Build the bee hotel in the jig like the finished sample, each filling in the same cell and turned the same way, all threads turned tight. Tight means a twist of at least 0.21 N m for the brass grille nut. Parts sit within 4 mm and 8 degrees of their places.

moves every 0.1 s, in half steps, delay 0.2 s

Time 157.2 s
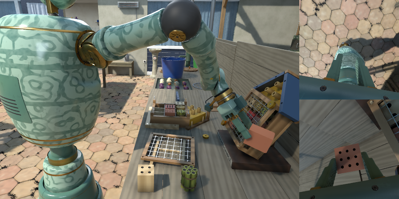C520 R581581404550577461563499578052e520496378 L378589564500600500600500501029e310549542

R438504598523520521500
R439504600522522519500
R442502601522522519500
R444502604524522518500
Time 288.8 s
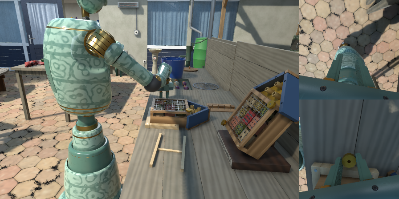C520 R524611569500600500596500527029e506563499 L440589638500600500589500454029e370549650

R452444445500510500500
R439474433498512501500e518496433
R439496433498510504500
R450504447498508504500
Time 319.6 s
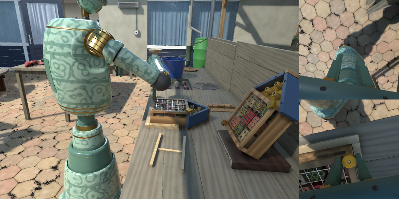C520 R507602551499600500525500597029e514556479 L440589638500600500589500454029e370549650

R502498499499606498500
R502498499499606498500e508486502
R501498497499606498500
R501498497499606498500
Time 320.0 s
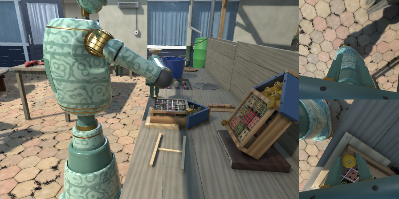C520 R508602551500600500591500542029e516553479 L440589638500600500589500454029e370549650

R501498497499604498500e506486501
R501498497499604498500
R501498497499606498500
R501498497499606498500
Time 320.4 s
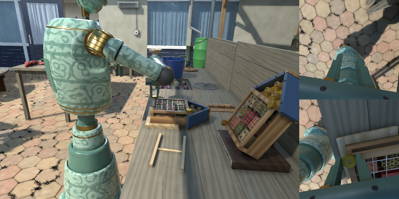C520 R508602551500600500597500475029e518550479 L440589638500600500589500454029e370549650

R501498497499606498500
R499498498499606498500e506490501
R499498498499606498500
R499498498499606498500
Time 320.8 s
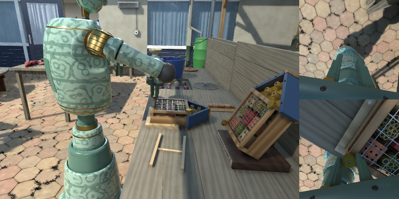C520 R508602551500600500551501414029e519547479 L440589638500600500589500454029e370549650

R499498498500598500510
R499498498500562500509
hold
hold
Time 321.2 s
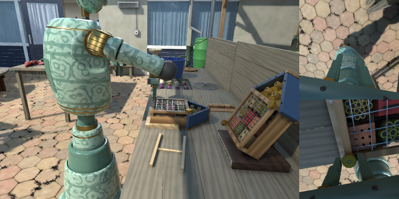C520 R508602551500600501488500401038e520544479 L440589638500600500589500454029e370549650

R500500500498492501500
R500500500498458501500
R500500500500422500500e494516499
R497500499500404500500
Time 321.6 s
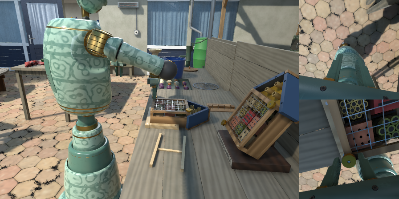C520 R508602551499600500499500400038e520544479 L440589638500600500589500454029e370549650

R497498499500400500500
R500498500500400500500
R500500500500400500500e492516498
R500500500500400500500
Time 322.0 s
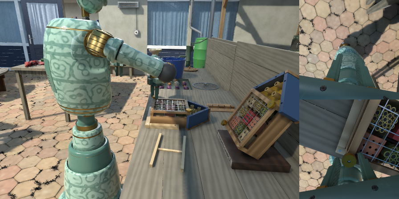C520 R508602551500600500572500431038e519547479 L440589638500600500589500454029e370549650

R499500498500400500500
R499500498500400500500
R499500498498398501500e493518500
R500498500498400501500
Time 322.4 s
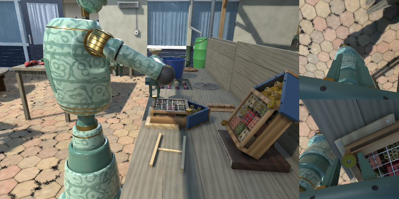C520 R508602551500600500599500489038e518550479 L440589638500600500589500454029e370549650

R500500500500400500500
R500500500500400500500
R499500498500400500500e490516499
R500498500501400502500
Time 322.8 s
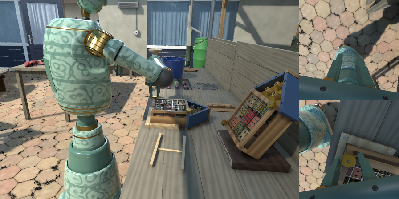C520 R508602551500600499580500560038e516553479 L440589638500600500589500454029e370549650

R500500500501400502500
R500500500500400500500e489516502
R499500498500406500500
R499498498500440500500
